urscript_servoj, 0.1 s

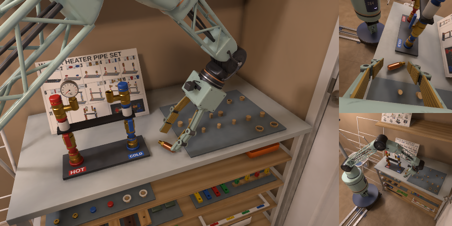R joints 24 53 79 16 81 11, 755 -215 62, -36 45 -81, 68 72 10, 91. Torso joints 11. Base. Camera 128 -505 623, 75 35 -55, 40 -92 -4
servoj([0.4105, 0.9196, 1.3812, 0.2795, 1.4104, 0.1908])
rq_move(123)
set_torso([0.011])
set_base([0.000, 0.000, 0.0000])

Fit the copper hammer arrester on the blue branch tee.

servoj([0.4957, 0.9383, 1.4059, 0.4433, 1.4364, 0.2734])
rq_move(181)
set_base([0.000, 0.000, -0.0001])
